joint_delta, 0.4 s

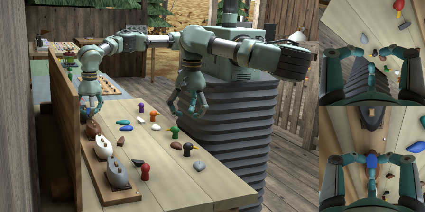R joints 90 10 -100 61 -114 96 52, 611 -57 81, 1 0 -100, -86 51 -1, 25, tips 0 -22 132, 18 10 132, -17 10 132. L joints 98 72 -87 126 -123 120 3, 371 351 185, 0 0 -100, 98 -18 0, 39, tips 0 28 132, 23 -14 132, -24 -14 133. Torso joints 400. Base. Camera 829 1241 507, -36 -89 -28, -93 36 4

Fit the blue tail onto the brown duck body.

R486503500505493484511497t500502499i499499500m501500499 L500500500500500500500501t500500500i500500500m500500500 B500500500
